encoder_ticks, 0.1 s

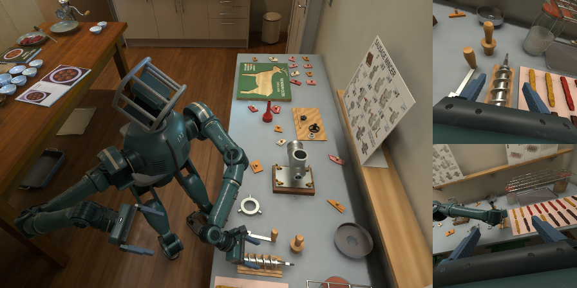R joints 97 86 -64 123 -67 51 -2, 432 -239 339, 66 64 -40, 70 -72 0, 110. L joints 96 -9 -108 57 -123 95 111, 618 21 100, 56 54 -63, 70 -72 1, 78. Torso joints 311. Base. Camera 863 -304 1118, -55 41 -73, 64 77 -5
3155,3025,1323,3451,1281,2628,2027,110,3137,1950,823,2699,648,3131,3309,78,311,0,0,2048

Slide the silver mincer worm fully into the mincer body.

3155,3025,1324,3451,1281,2628,2027,110,3105,1946,806,2687,631,3110,3326,78,311,0,0,2048
